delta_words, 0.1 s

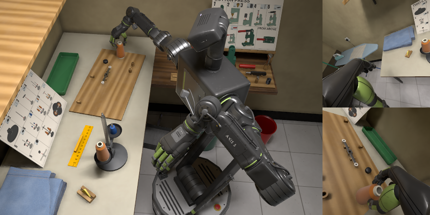R -236 1203 1568, 2 100 1, -94 2 -33, 39, tips 15 17 124, 24 71 126, 7 72 126, -10 40 66, -22 39 60. L 49 863 550, 0 100 1, 89 0 45, 96, tips 15 12 123, 21 -106 124, 4 -106 125, -13 -107 122, -28 -104 102. Base. Camera 1311, 2 75 66, 100 -2 0

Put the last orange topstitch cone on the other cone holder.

R right 0 close 16t501512498i500498499m500494498r500500497l501500498 L right 0 B500500500
